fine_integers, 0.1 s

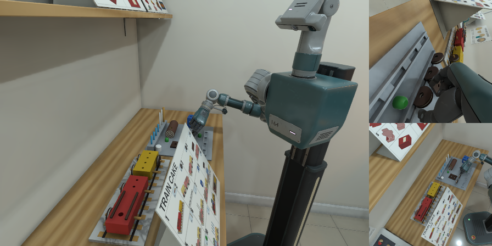R 184 -468 49, 41 -27 -87, 56 83 0, 32, tips 15 14 124, 15 79 126, 7 44 74, -10 40 66, -22 39 59. Base. Camera 707 475 615, -40 -81 -43, -90 43 3
18404,-46784,4916,7745,25233,-1978,3214,1470,1423,12443,1478,7912,12567,658,4362,7386,-981,4004,6610,-2154,3886,5941,0,0,0

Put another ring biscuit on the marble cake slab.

18449,-46807,3690,7747,25231,-1985,3199,1478,1367,12444,1480,7930,12568,660,4321,7346,-986,4003,6560,-2131,3880,5943,-1,-3,-3
